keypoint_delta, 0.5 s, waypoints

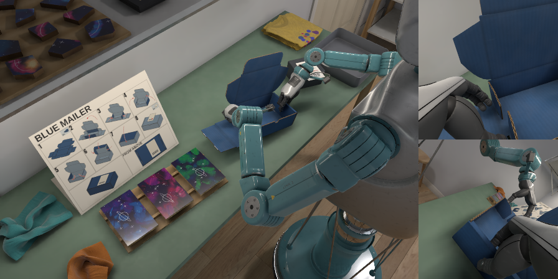R 297 1039 1014, -19 98 -9, -71 -20 -68, 0, tips 14 37 124, 16 59 124, 6 45 62. L 114 989 884, 23 95 22, 64 2 -77, 55, tips 15 -13 124, 21 -82 125, 4 -83 125. Base. Camera 1856, 1 77 63, 100 -1 0

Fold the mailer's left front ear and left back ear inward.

R500505500502500500502500500t502507498i500497499m500499502 L444461463521490511515490518t500502500i500498500m500499500
